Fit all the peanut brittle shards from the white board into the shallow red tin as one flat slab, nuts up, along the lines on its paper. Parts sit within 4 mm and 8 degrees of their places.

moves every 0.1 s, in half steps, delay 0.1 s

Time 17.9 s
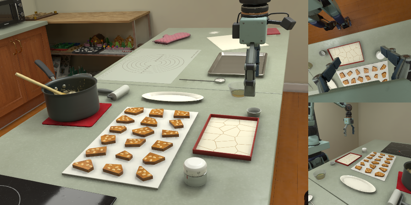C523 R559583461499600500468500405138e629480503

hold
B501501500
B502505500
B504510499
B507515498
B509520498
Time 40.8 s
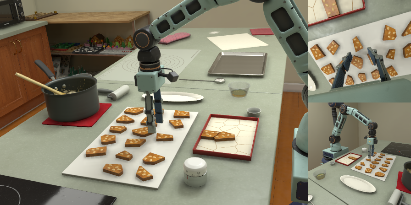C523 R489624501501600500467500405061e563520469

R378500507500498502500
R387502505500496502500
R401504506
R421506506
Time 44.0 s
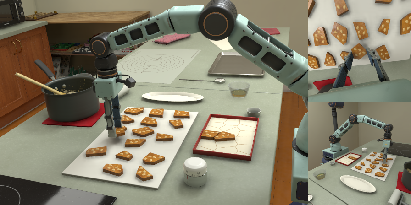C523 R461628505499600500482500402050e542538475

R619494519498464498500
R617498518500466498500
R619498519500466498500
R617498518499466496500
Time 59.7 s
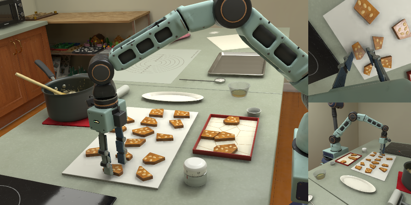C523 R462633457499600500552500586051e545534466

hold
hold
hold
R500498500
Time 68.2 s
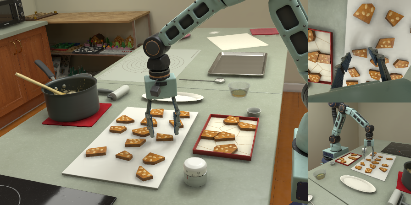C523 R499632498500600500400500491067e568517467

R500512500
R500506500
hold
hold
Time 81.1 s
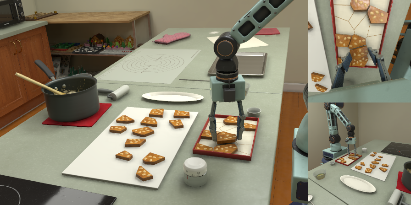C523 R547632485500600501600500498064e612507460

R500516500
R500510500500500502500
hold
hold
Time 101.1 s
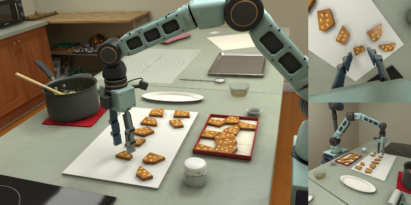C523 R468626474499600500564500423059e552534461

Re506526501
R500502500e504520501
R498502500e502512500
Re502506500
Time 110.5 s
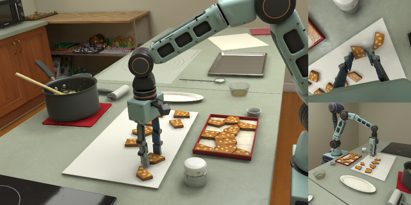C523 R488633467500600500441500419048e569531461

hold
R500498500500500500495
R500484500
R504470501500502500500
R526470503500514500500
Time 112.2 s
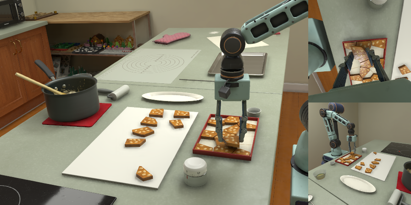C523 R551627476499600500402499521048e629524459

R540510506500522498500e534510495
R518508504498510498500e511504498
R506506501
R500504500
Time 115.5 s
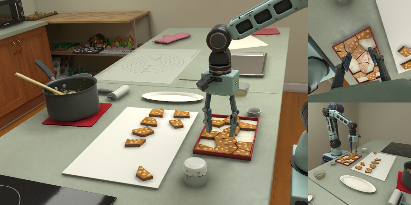C523 R536625487501600500419500558064e610522461

R392494547502538502500
R390498546502538502500
R392498547502538502500
R392500547502536502500
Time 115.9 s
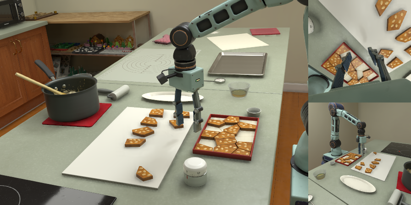C523 R516624496500600500436500577064e592523465

R390502546502538502500
R399504544502536502500
R410506538502530502500
R430508530501524504500
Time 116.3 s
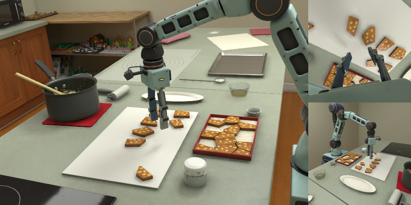C523 R492624506501600501460500591064e569532471

R450510522501518504500
R473508511500510502500
R489506504
R498504502
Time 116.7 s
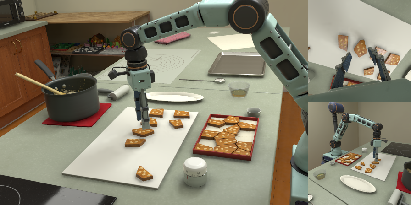C523 R481626511500600500473500596064e559538474

hold
hold
hold
hold
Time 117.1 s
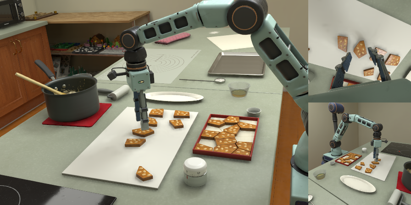C523 R481626511499600500473499596064e558538474

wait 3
R500518500
R500532500
R500532500
R500520500
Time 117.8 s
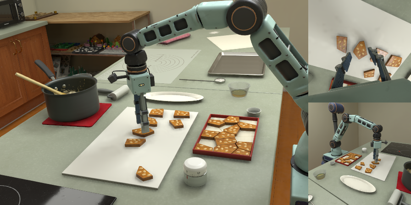C523 R481630511500600500473500596064e558539474

R500512500
R500506500500500500484
hold
hold
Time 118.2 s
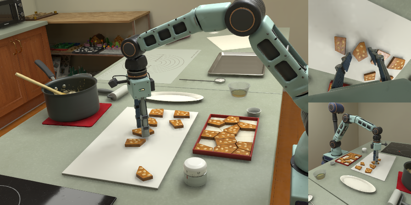C523 R481633511500600500473500596064e557539474

hold
hold
hold
R500500500500500500495
Re494500489
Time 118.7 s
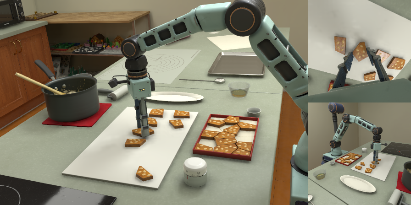C523 R481633511500600500473500596052e557539474

Re490502480
hold
R500492500e497502487
R500476500
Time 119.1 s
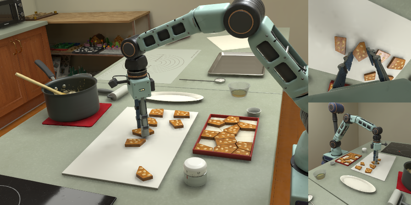C523 R481633511500600500473500596052e556540471

R507470495500490500500
R522476490500474500500
R538486484500456500500
R554490479500438498500
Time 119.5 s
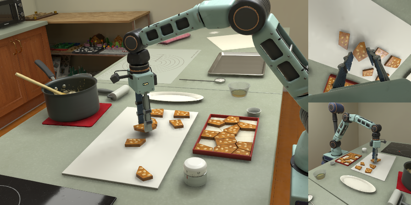C523 R485628509499600501455499589052e561536469

R563492472500426498500
R563492472500426500500
R563494472498424498500
R565496471498424498500
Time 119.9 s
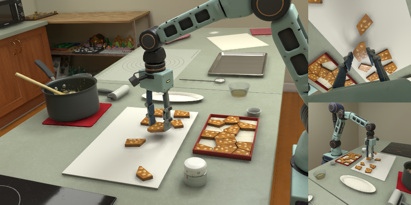C523 R499626503499600501414499551052e575529468

R563498472500424498500
R563500472500426498500
R563502472498424498500
R563502472498424498500
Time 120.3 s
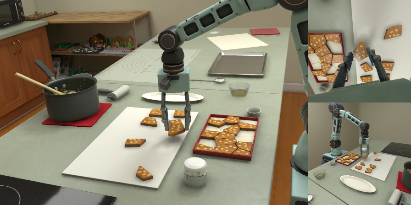C523 R513626497499600501400499497052e589524465

R563502470500424498500
R563504470500424498500
R559504474498430498500
R552506478498438498500
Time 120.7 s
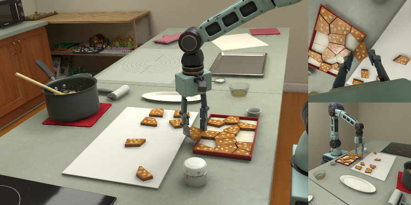C523 R527627491500600501417500444052e602522462

R541508482498450498500
R527508487500466500500
R516508493500480500500
R507508497
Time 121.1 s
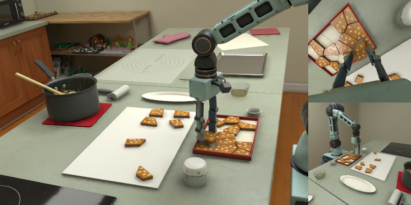C523 R533629488499600501435500424052e608522461

R500506500
hold
R500500500500500500500
hold
hold
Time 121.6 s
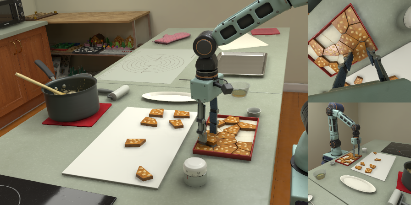C523 R533630488500600501437501422052e608522461

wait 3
R500502500
R500506500
R500512502
R500514502
R500510500
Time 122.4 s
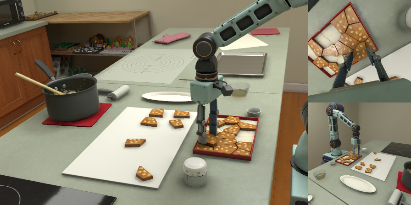C523 R533632488500600501437501422052e607522461

R500506500
R500502500500498502500
hold
hold
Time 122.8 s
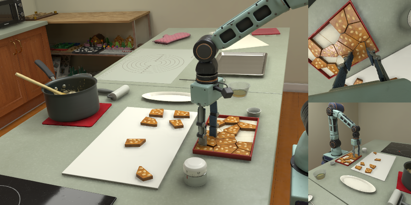C523 R533633488499600501438500422052e607522461

hold
R498500500500500500510
R500500500500500500508
hold
R500500500
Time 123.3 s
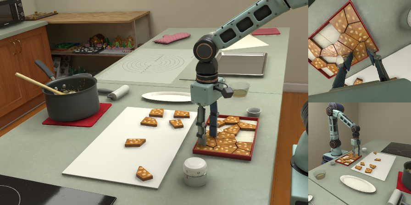C523 R533633488499600501438500422060e607522461

R500498500
R500486500
R496474499500500500487
R473472502500494500500
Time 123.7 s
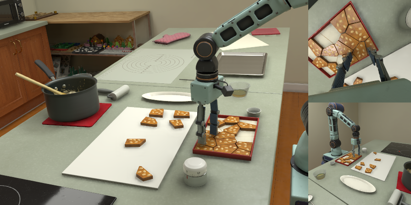C523 R533630488499600501437500422054e608522461

R443476506500486498500
R412482510500478498500
R389484511500470500500
R381490512500468500500
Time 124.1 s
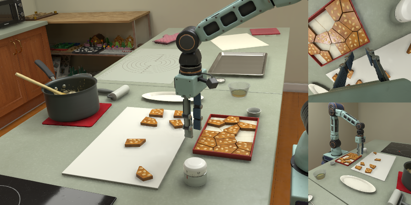C523 R515625490500600501451501413047e593523464

R383494512500470500500
R383496512500470502500
R385498513500470502500
R396502511500472502500
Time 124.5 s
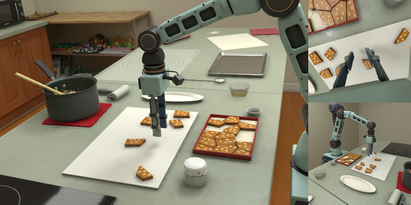C523 R489624492501600500472501404047e570531469

R412508510502478502500
R437510507501484504500
R458512503499488504500
R481508504500494502500
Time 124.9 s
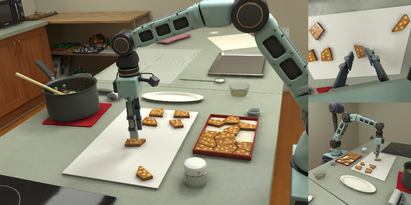C523 R475625494500600500485500401047e559537471

R493508503
hold
hold
hold
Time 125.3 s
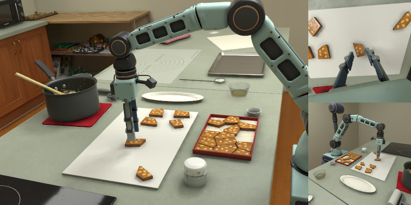C523 R474627494500600500486500401047e557539472

hold
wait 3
R500516500
R500530500
R500532500
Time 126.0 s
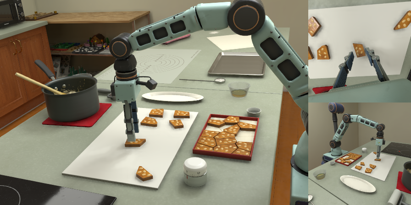C523 R474630494500600500486500401047e557539472

R500522500
R500512500
R500506500500500500484
hold
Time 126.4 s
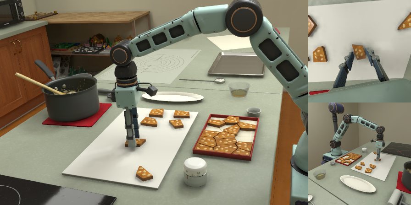C523 R474633494500600500486500401045e556540472

hold
hold
R500496500
R500484500500500500495
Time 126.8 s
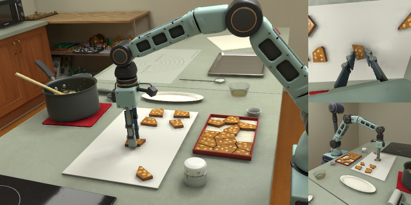C523 R474633494500600500486500401035e556540472

R504470501
R524470511500502500500
R550480523500504500500
R576486536500508500500
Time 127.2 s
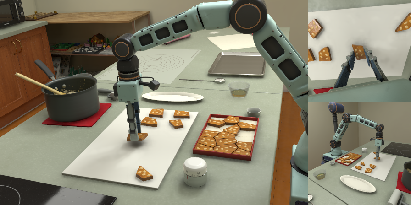C523 R477628496499600501485501401035e558538472

R593490542500508500500
R603492546500508498500
R603494546500508498500
R603496546498508498500
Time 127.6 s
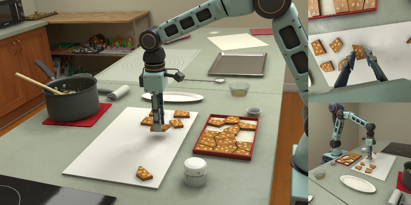C523 R498626505499600501479501402035e573530472

R601498546498508498500
R604500549500510498500
R603502546500510498500
R603504546500508498500
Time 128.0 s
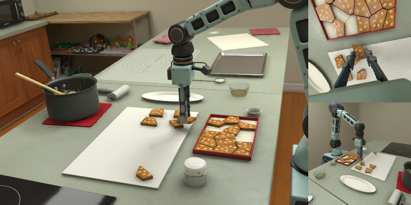C523 R523626517499600500472500404035e591524470

R599504545500508498500
R589506543500508498500
R576508536500506498500
R556510526500504498500
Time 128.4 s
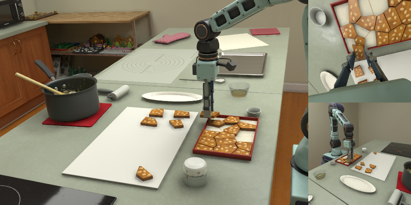C523 R541627525499600500467500406035e598523468

R536508516
R519508508502502498500
R505506503
hold
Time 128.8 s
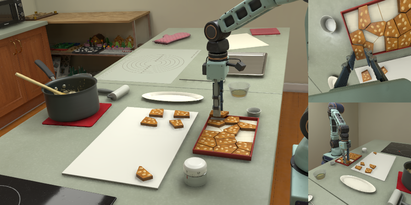C523 R548629528500600501465501406035e601522468

R498502500
hold
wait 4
R500502500
R500506500498500500500
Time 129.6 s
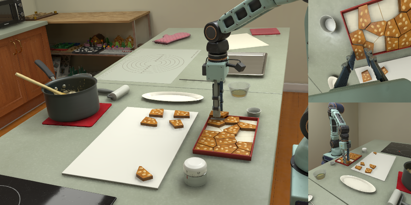C523 R548629528500600501465501406035e601522468

R500510500
R500512500
R500510500
hold
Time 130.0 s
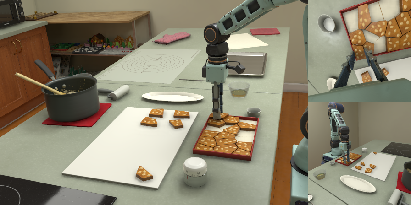C523 R548632528500600500465500406035e599523469

hold
hold
R500500500500500500510
R500500500500500500508
hold
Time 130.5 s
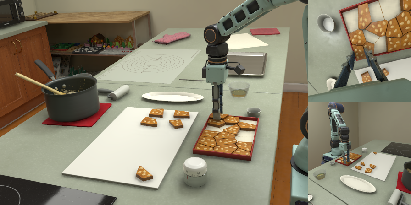C523 R548632528500600500465500406043e599523469

hold
R500492500
R500480500
R484474501500508500525
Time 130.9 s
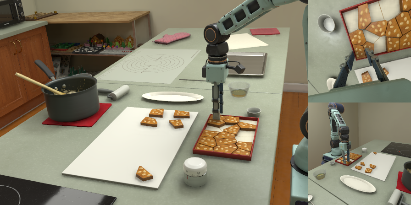C523 R548631528500600500465500406043e599523469

R455474499500520500500
R422480500500534500500
R395482502500546500500
R379488501500552500500
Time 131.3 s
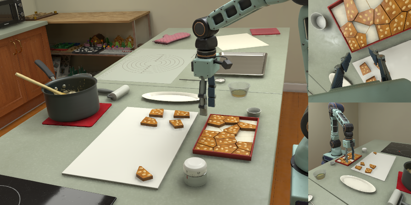C523 R533625529500600500444500417068e592524472

R373492500500554500500
R373496500500554502500
R373498502500554502500
R383502502500552502500e411544514
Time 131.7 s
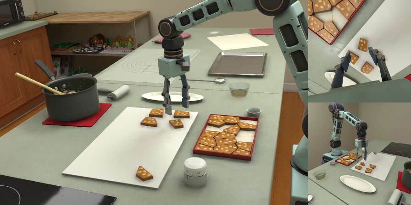C523 R508624528501600500418500442068e578529476

R400506501502546502500
R418510499502536502500
R443512500502524502500
R469512502500514502500
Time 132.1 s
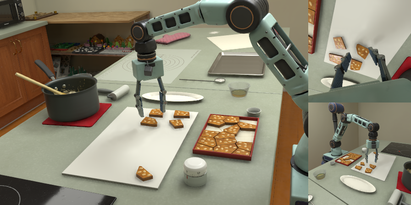C523 R486626528501600500404501472068e558540480

R487508501500506502500
hold
hold
R502500500
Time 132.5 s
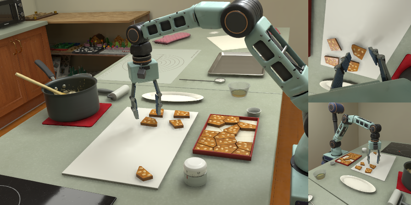C523 R485627529500600500403500474068e556541480

hold
hold
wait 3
R500516500
R500532500
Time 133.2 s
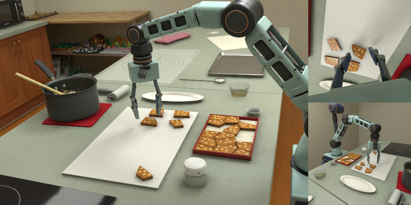C523 R485627529500600500403500474068e557541480

R500532500
R500520502502500500500
R500512500
R498506500500500500484
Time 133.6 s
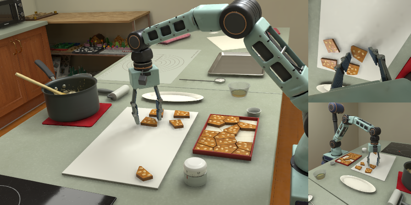C523 R485633529500600500403500474068e555542480

hold
hold
hold
R500496500
